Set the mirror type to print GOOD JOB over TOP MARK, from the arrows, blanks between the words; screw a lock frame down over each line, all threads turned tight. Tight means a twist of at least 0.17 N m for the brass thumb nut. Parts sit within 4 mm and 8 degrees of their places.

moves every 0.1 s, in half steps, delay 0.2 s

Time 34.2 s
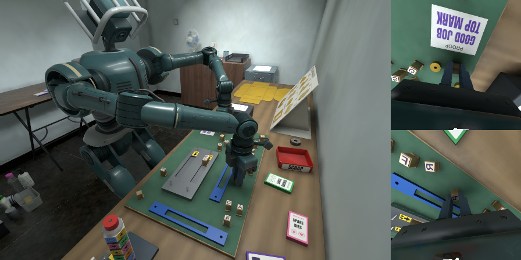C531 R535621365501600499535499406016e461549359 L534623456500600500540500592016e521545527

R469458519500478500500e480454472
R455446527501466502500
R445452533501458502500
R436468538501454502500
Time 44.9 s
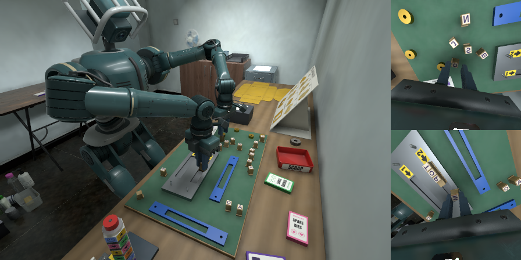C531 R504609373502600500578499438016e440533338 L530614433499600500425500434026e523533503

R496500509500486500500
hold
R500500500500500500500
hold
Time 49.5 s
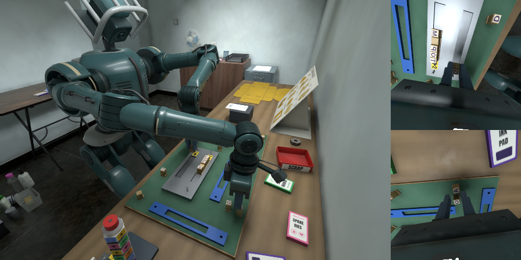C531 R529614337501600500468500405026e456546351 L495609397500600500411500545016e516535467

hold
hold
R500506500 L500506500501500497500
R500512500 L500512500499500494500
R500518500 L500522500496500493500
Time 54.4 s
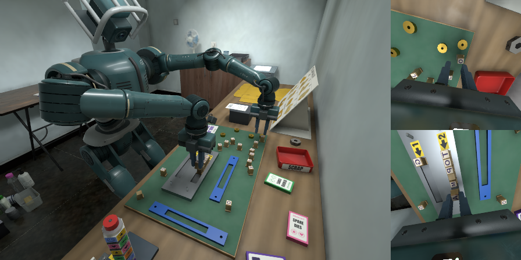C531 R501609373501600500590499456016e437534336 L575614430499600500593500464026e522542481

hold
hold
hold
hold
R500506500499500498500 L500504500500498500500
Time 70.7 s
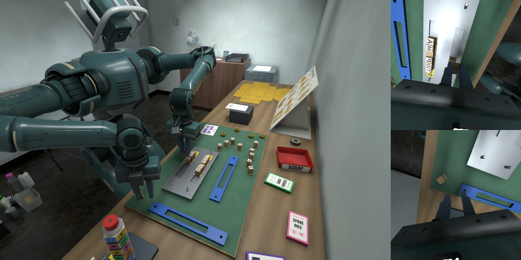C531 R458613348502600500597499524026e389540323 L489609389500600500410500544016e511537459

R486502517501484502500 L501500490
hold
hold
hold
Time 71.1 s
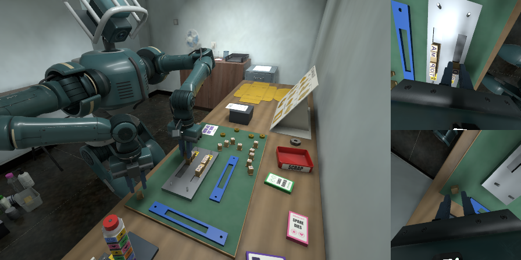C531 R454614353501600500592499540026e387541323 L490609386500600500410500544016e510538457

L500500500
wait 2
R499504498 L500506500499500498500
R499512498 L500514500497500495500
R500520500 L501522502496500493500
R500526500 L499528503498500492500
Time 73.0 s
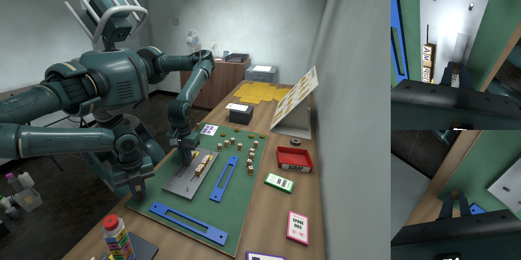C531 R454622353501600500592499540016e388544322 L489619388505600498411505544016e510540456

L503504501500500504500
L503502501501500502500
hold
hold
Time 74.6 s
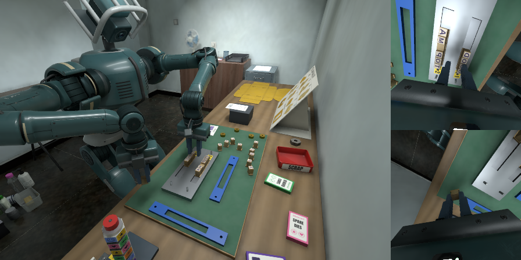C531 R462609360501600500598499519016e402538323 L502613397500600500408500538026e518537470

R587500580502564499500 L600502577500482500500
R575502570501556497500 L599504576500484500500e516500574
R555502550501540497500 L591506569502486499500e510500559
R534500529502526499500 L578506558502486499500
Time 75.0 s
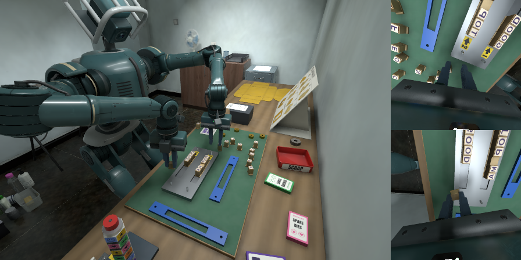C531 R482609378500600500596500471016e429534332 L525613413500600500403500525026e523538488

R516500512 L555506541500490500500
L531504524500494500500
L515502510
hold
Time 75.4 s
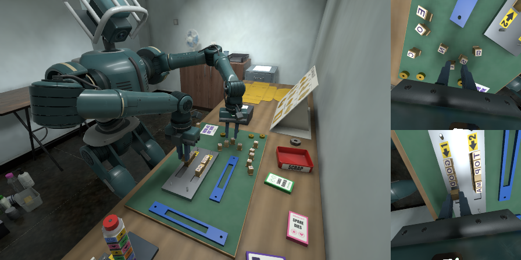C531 R489610383501600501590500456016e434534335 L540614424499600500401499517026e524539496

hold
hold
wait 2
R499506498496502497500 L500504500
R499512498495502496500 L500510500
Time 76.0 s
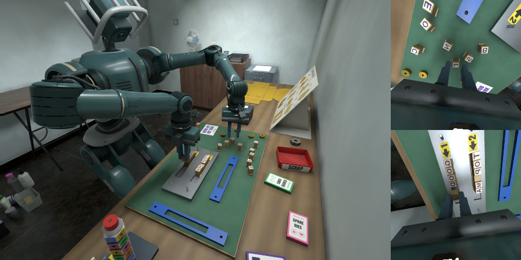C531 R489610383501600501590499456016e434534334 L541614425500600500401500516026e524539496

R500522500496500493500 L501518502
R498528501498498492500 L501524502
R498528501499500494500 L500524500
R501522502498500496500 L502522499
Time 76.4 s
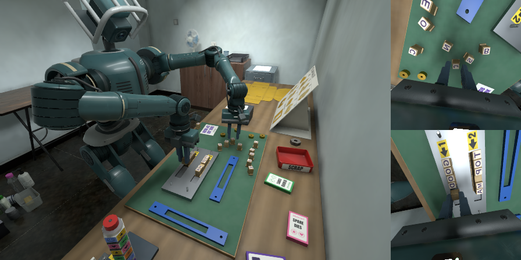C531 R488614383506600498590494456016e434535334 L541618425500600500401500516026e525541496

R501516502 L502516499
R500512500 L500510500500500500474
R498508501
R496504502
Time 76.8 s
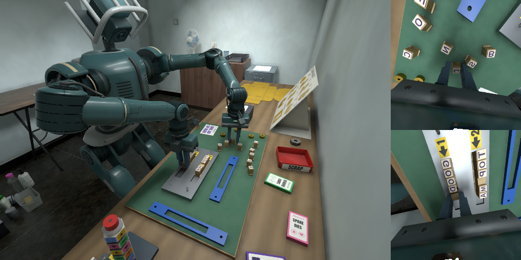C531 R489618383507600497590492456016e435537334 L541622425500600500401500516020e525543495

R496504505
R496504505501500502500
R500504504502500504500
R500504504504500507500
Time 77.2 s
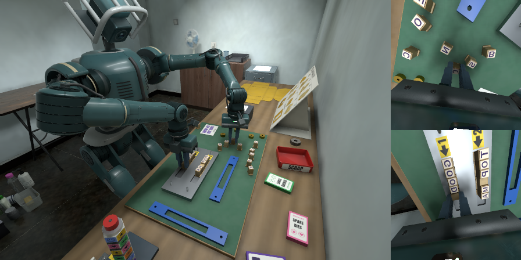C531 R488619384507600497589492456016e435538334 L541622425500600500401500516016e525543495

R501504502505500509500
R503504501505500509500
hold
R500502500
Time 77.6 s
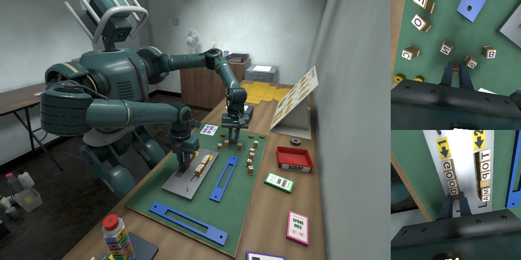C531 R488619384501600500590499456016e437539335 L541622425500600500401500516016e525543495

hold
hold
R500502500500500500510 L500490500
R500500500 L500476500
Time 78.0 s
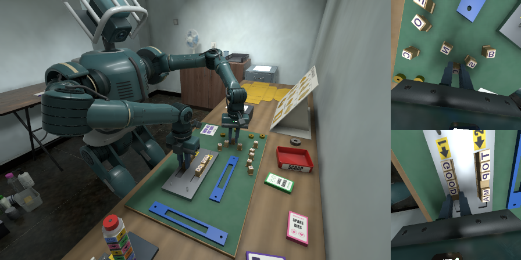C531 R488619384501600500590499456016e437539335 L541622425500600500401500516016e525543495

R500494500 L500458500
R500488500 L500446500
R501478497e496484500 L500452500
R503470494e493480499 L498470501
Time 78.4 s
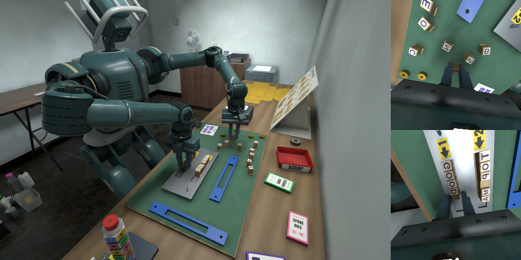C531 R488618384501600500590499456026e437538335 L541613425500600500401500516016e524539496

R509470479e489484497 L500486500
R515478462 L499496498
R527488437 L490500490500502500500
R536496416 L475502480500504500500
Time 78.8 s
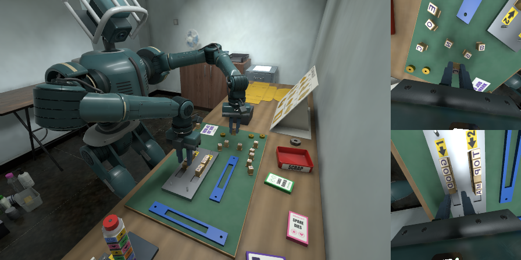C531 R490612380501600500590499456026e434535334 L541609425500600500401500516016e524537497

R541500404 L453502460500508500500
R543500396 L433500441500510500500e493490449
R546500392 L416500427500514500500
R543502396 L408500421500516500500
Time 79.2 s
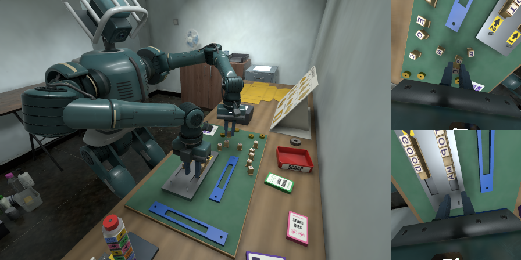C531 R499612359501600500590499456026e431538332 L531609417500600500402500522016e523536490

R539502410 L404500418500514500500
R534500424 L401500415500514500500
R524498448 L402500417500516500500
R513500470 L404500418498516501500
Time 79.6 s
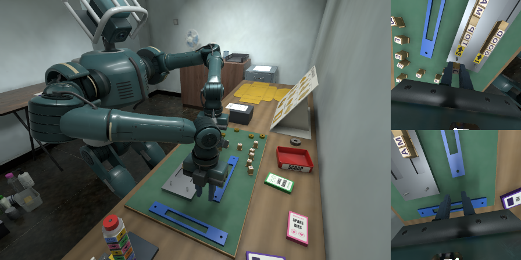C531 R507612338501600500590499456026e433541333 L510609399500600501406500533016e518536471

R507500487 L413502425498514501500
L427502438500512500500
R500500500 L448500456500508500500
L469500474498504501500
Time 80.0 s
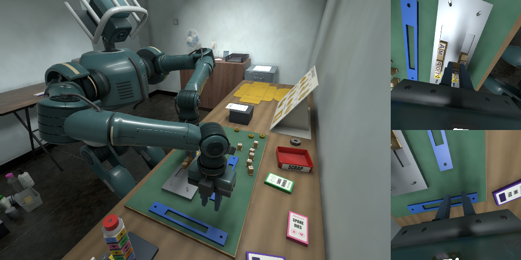C531 R509612334501600499590499456026e435542333 L490609383500600501410500543016e508538454

L486500487498502501500
hold
hold
hold
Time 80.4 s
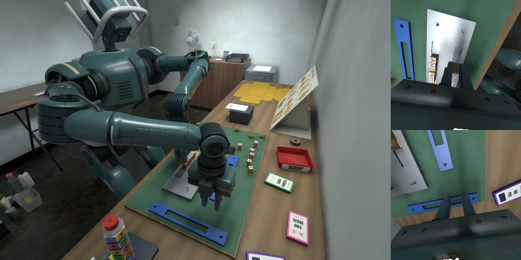C531 R509612334501600499590499456026e435542333 L486609379500600500411500545016e505539450

hold
L503506501498500496500
L503514501497500495500
L501522502498500492500e495494496
L498528501498500492500e495498496
L498526501497500495500
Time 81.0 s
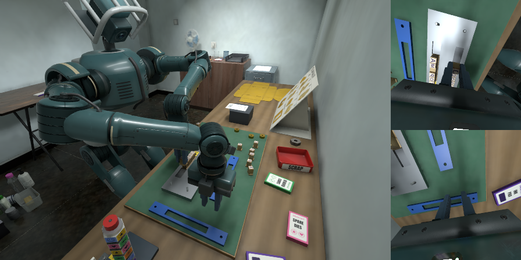C531 R509612334501600499590499456026e435542333 L486612379502600499411503545016e505538450

L499524503
L501518502
L500512500
L498506501
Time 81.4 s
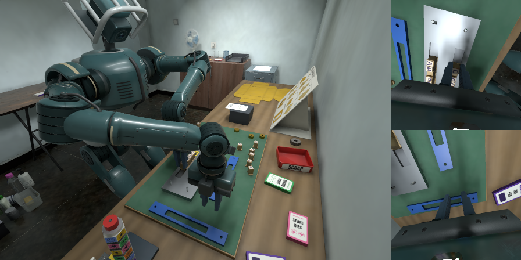C531 R509612334501600499590498456026e435542333 L486617380506600497411506545016e505540450

L496504502
L496504505500500500500
hold
L499504503502500504500
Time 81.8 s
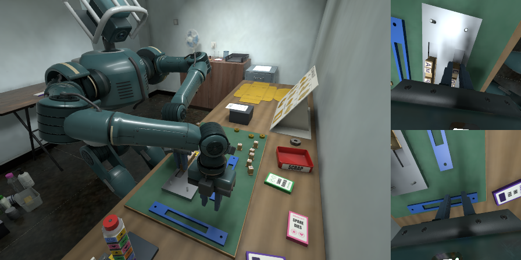C531 R509612334501600499590498456026e435542333 L486618380506600497411507545016e505540450

L501504502504500507500
L501506502505500509500
L503506501504500507500
L503502501503500505500
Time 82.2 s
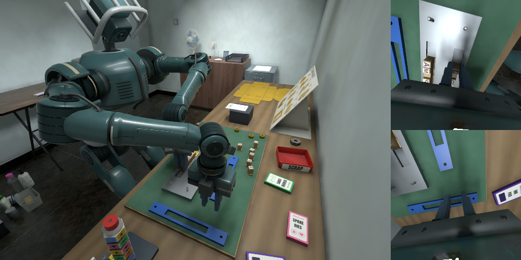C531 R509612334501600499590499456026e435542333 L486619380503600499411503545016e505542450

L501502502501500502500
hold
hold
L500502500500500500510
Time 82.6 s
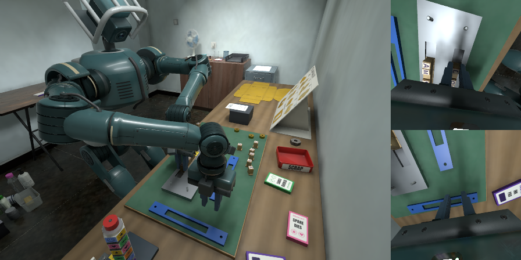C531 R509612334501600499590499456026e435542333 L486619380500600500411500545016e506543450

L502500499
L502494499
L500486500
L502476504500498500500
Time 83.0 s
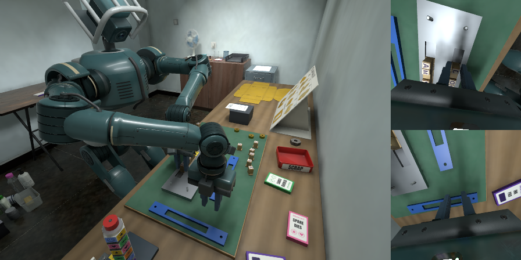C531 R509612334501600499590499456026e435542333 L486619380500600500411500545026e506543450

R503500501 L507470508500492500500
R511500512500508500500 L521474518500478500500
R522500527500518500500 L537482534500460500500
R541502550501534497500e538494527 L558492555500436500500
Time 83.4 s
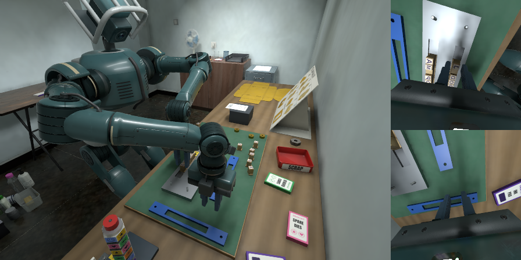C531 R510612334501600499589498455026e436542334 L487614382500600500408500540026e507539453

R561502569500550496500 L574498571500418500500
R575502586500560496500 L583500580500408500500
R582504594502566495500 L586500581501406502500
R585506599503570494500 L587500582501404502500e527478581
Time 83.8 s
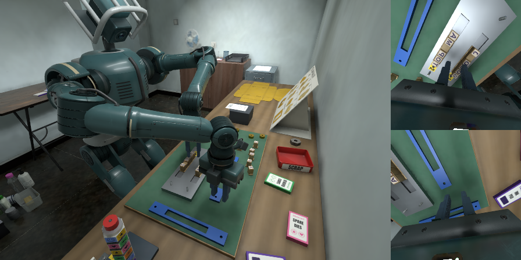C531 R520612346503600499572497431026e447542343 L501612395500600500401500489026e516535468

R585506599503570494500 L586500581500404500500e520480578
R577504590503564494500 L577500574502412499500
R565504576503554494500 L563500561503428501500
R545502553502538495500 L544500542500448500500
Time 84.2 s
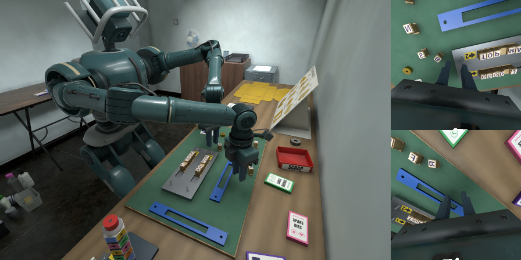C531 R539613368507600499528497404026e463546363 L520612412500600500433500426026e521532485

R526502531501522497500 L528500526500468500500
R513500511501510497500 L513500511
hold
R502500499500500500500 L500500500500500500500
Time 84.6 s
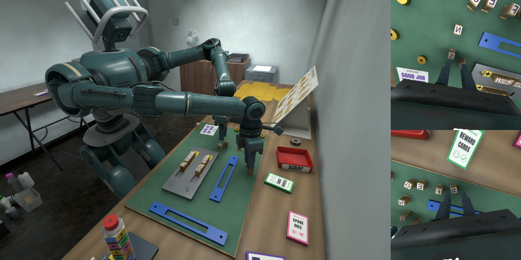C531 R548614378509600498502498400026e468549374 L529612420499600500462500407026e522531491

hold
hold
hold
hold
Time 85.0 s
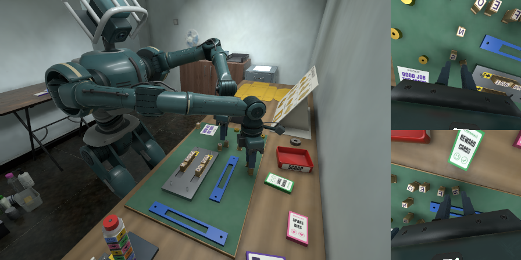C531 R548614378510600498502498400026e469549375 L529612421499600500463500407026e522531491

R499506498
R499510498
R500518500
R500522500
R500524500
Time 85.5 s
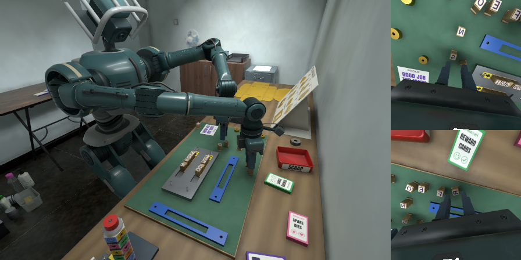C531 R548615378510600499502498400026e469550375 L529612421499600500463500407026e522531491

R500522500
R500516500
R500508500
hold
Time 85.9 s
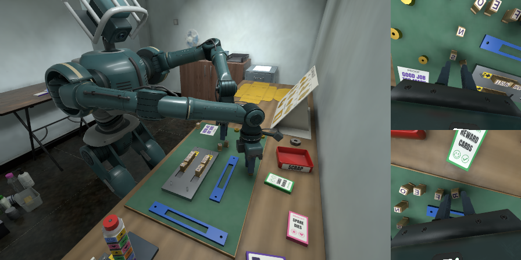C531 R548620378510600498502498400026e469553376 L529612421499600500463500407026e522531491

hold
R500500500500500500474
hold
hold
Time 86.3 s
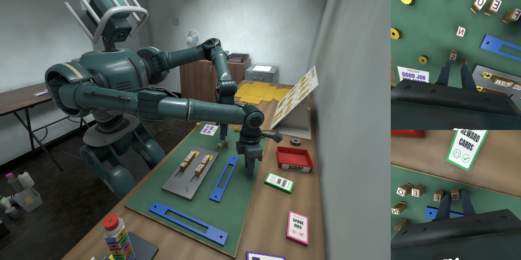C531 R548621378510600498502498400024e469553376 L529612421499600500463500407026e522531491

hold
hold
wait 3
R489490497500492500500 L516500507500490500500
R474476494500484500500 L533500514500476500500
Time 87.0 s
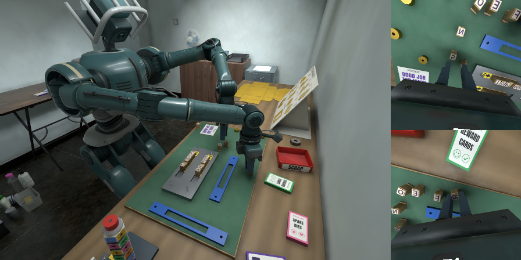C531 R548621378510600498502498400016e469553376 L529612421499600500463500407026e522531491

R455460488499472503500 L553500517500458500500
R436450487499458503500 L570500516502442499500
R415454483501446502500 L581500498502424499500
R397466479502436504500 L584502474500410500500
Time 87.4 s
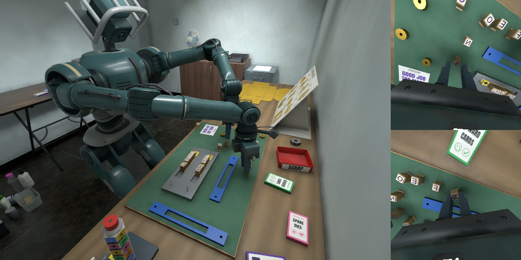C531 R541615377509600499519497402016e462544360 L538612423499600500486500401026e523533492

R389482477502430504500e423470415 L569506446500410500500
R389494477502428504500e420478425 L551508426500418500500
R397500479501434502500 L529508429501440497500
R408502482503440501500 L514506447501462497500
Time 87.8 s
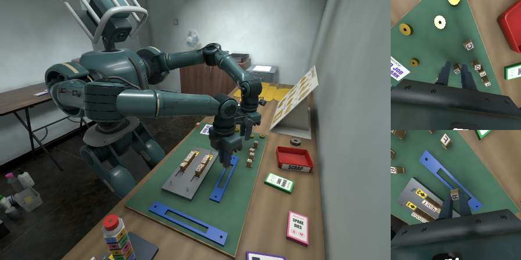C531 R519608373508600504563498422016e444536341 L555613415499600500549501413026e520539477

R431504488503456501500 L506504469499480498500
R457502492501472502500 L502502487
R479502495501484502500
hold
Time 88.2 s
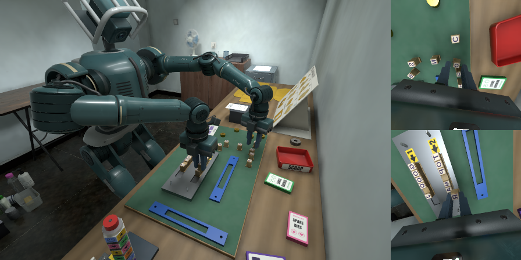C531 R501609369506600507588499452016e432536332 L557614406500600500570501429026e517544467

R499500498
hold
hold
R499506498498500496500 L500504500
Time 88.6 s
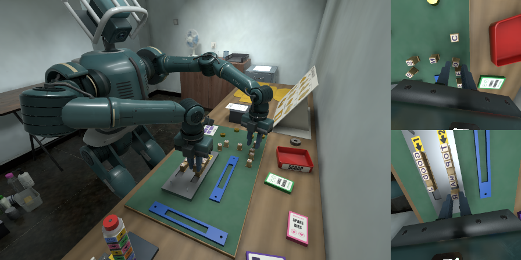C531 R499609369505600508590499456016e431537332 L557614405500600500570500428026e517543467

R499514498497500495500 L501510502
R500522500496500493500 L501518502
R501528502496500493500 L500524500
R498528501497502495500 L500526500
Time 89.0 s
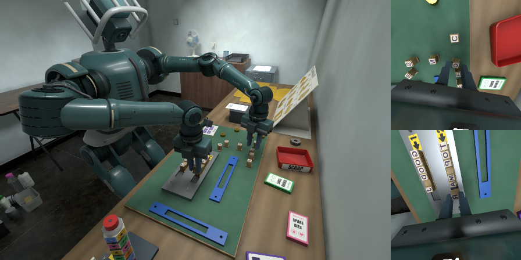C531 R499612369508599506590495456016e430538331 L558616406500600500570500428026e517545467

R498524501 L500524500
R501516502499500498500 L500516500
R500512500 L500510500500500500474
R498508501
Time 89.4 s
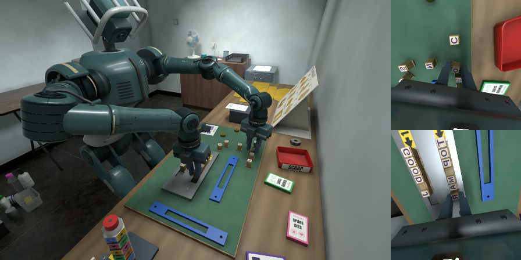C531 R499617369511599504589492456016e430540331 L558621406500600500570500428026e517548466

R496504502
R496506505
R496506505
R496508505503498505500
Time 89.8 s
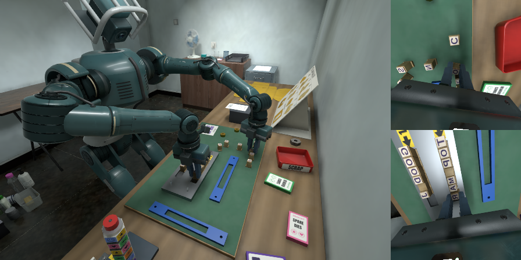C531 R499617369512599504589491456016e430540331 L558622406500600500570500428016e517548466

R502506504505500509500
R502504504505500509500
R503504501504500507500
hold
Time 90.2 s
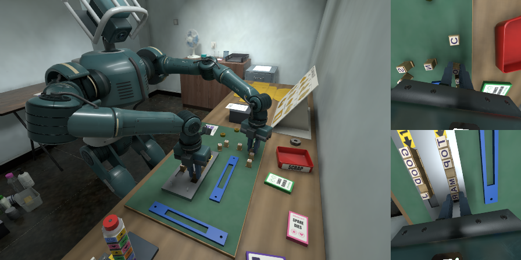C531 R499618370507600507590497456016e432541332 L558622406500600500570500428016e517548466

R502504499501500502500
hold
hold
R500502500499500498510 L499492498
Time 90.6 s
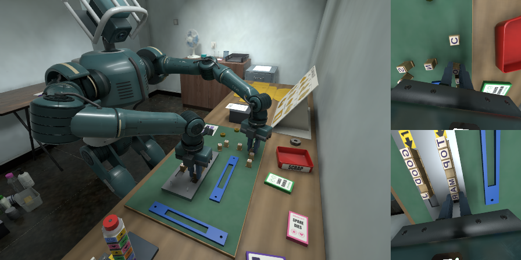C531 R499619370504600508590500456016e433541332 L558622406500600500570500428016e517548466

R500500500 L499478498500502500500
R502496499 L494460497500508500500
R502488499500500500500 L483448494500518500500
R499480498 L464452485500538500500
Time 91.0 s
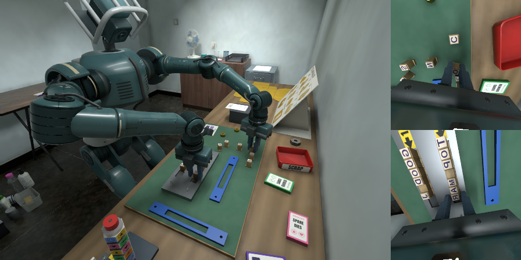C531 R499618370505600508590499456026e433541332 L557617405500600500568500426016e517545467

R499474494 L449466478500558500500
R500474479498500501500e489482497 L432484471500574500500e497472499
R498480460e485484494 L422496466501586502500
R496490436496500502500 L416500464501592502500
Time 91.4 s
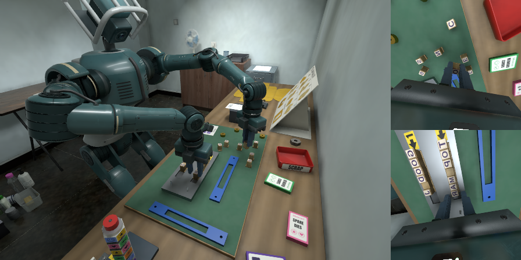C531 R499613368505600507590499456026e431539332 L546609401500600500532500405016e517537468

R496496413495500503500 L416500464500592500500
R493500396495500503500 L416500464500592500500
R494500389495500503500 L415500462500594500500
R495500400494500501500 L415500462500594500500
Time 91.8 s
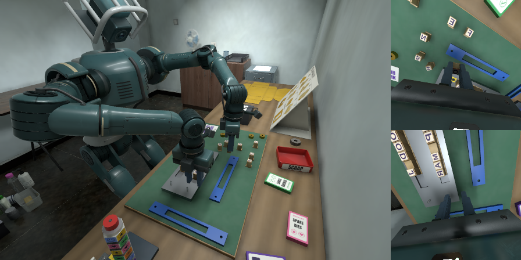C531 R498612350503600504590499456026e425539329 L527609393500600500463500407016e515536465

R497500420494500501500 L416500464500592500500
R496500443 L415500467500592500500
R498500467496500502500 L417502466501592502500
R499500487 L416502464501592502500
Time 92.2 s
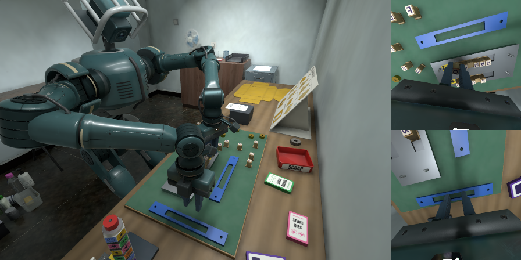C531 R496612331501600500590499456026e422540327 L508609385500600500411501455016e511536459

L418500463498592501500
L426500470498582501500
R500500500 L441502476500566500500
L458502482500548500500
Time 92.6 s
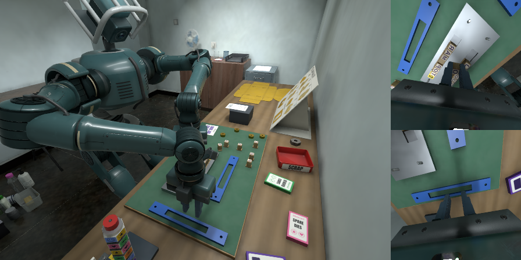C531 R496612330501600499590499456026e422540328 L491609378500600500402500521016e505538450

L475500488500528500500
L488500495500512500500
L497500499500504500500
hold
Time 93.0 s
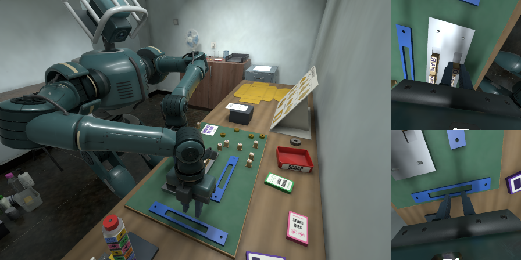C531 R496612329501600499590499456026e422540328 L484609376500600500410500544016e502539447

hold
hold
L500506500498500496500
L500514500497500495500
L501522502496500493500
